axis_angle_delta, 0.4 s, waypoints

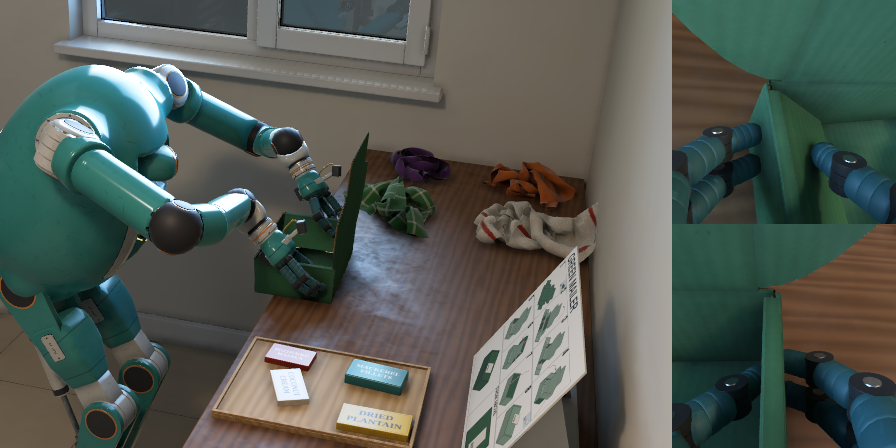R 548 -111 855, 76 -4 -65, 3 -99 10, 4, tips 0 -18 144, 12 3 145, -12 2 144. L 531 133 878, 63 -32 -71, -19 -95 27, 32, tips 0 27 144, 12 -22 146, -12 -22 146. Base. Camera 914 -1797 1787, -18 89 -41, 97 22 7

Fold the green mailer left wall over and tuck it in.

right position: 0.0 0.0 -0.9; rotation: -0.25 -0.96 -0.10 2.7; gripper: 0.0; thumb: 0.0 2.1 -0.9; index: 0.0 -1.5 -0.8; middle: 0.0 -1.1 -0.6
left position: 0.4 -0.6 -2.4; rotation: 0.76 0.22 0.61 15.7; gripper: 1.5; thumb: 0.0 -0.5 0.0; index: 0.0 0.6 -0.2; middle: 0.0 0.6 -0.2
base: 0.0 0.0 0.0
